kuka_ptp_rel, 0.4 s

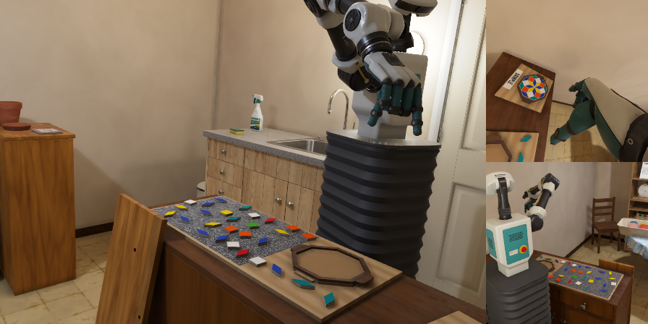R joints -24 134 92 131 -28 3, 522 -488 427, 0 0 -100, 100 0 0, 72, tips 15 -12 123, 15 106 124, 6 43 76, -10 40 69, -21 39 62. Torso joints 447. Base. Camera 1097 -1050 496, -90 39 -21, 39 92 7

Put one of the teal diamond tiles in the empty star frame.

PTP_REL {A1 1.00, A2 -2.26, A3 -0.38, A4 -1.76, A5 -0.81, A6 -1.22}
GRIP(71.5)
SET_ring({ring_x 0.1, ring_y 1.0, ring_z -0.1})
SET_little({little_x -0.7, little_y 0.6, little_z -0.9})
